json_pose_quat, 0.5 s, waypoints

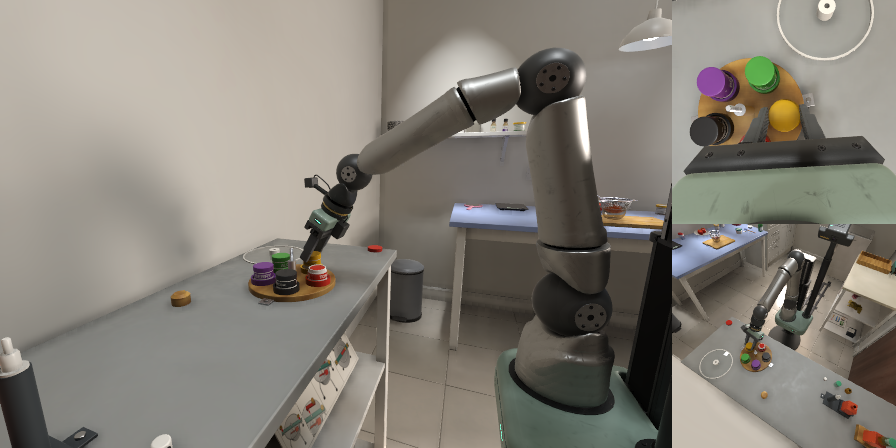R 560 -16 58, 50 -6 -86, -12 -99 0, 43. Base. Camera 228 657 288, 36 -91 -21, -93 -37 -1
{"arm": {"position": [0.560, -0.016, 0.058], "rotation": [0.015, 0.964, -0.057, 0.260], "gripper": 0.043}, "base": [0.000, 0.000, 0.000]}

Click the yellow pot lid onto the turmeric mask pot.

{"arm": {"position": [0.560, -0.016, 0.052], "gripper": 0.059}}
